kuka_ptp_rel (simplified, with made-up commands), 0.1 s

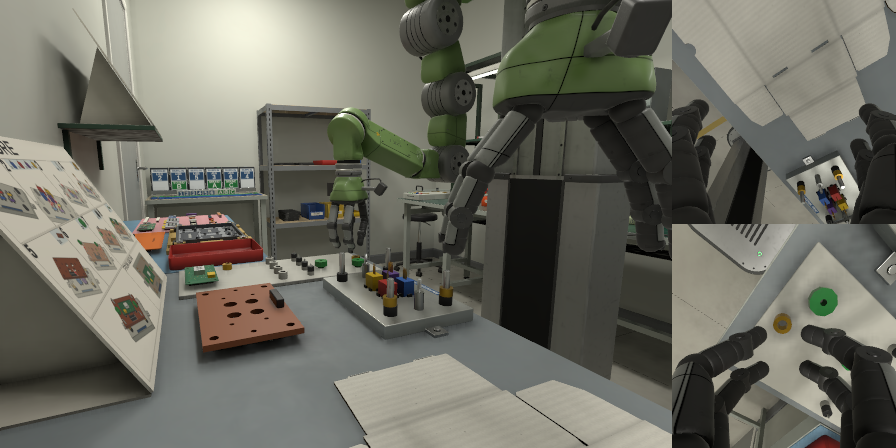R joints -6 -23 11 124 122 145 89, 311 -172 54, 0 0 -100, 77 64 0, 29, tips 18 -22 147, 18 23 146, -18 22 146, -18 -23 146. L joints 32 -25 79 60 117 151 -129, 404 398 174, 0 0 -100, 83 -56 0, 126, tips 18 74 147, 18 -74 147, -18 -74 147, -18 74 147. Torso joints 768. Base. Camera 661 585 228, -38 -91 -16, -92 39 -1

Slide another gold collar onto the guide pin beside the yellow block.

R: PTP_REL {A1 0.32, A2 0.02, A3 0.00, A4 -0.11, A5 0.22, A6 -0.04, A7 -0.12}
R: GRIP(29.6)
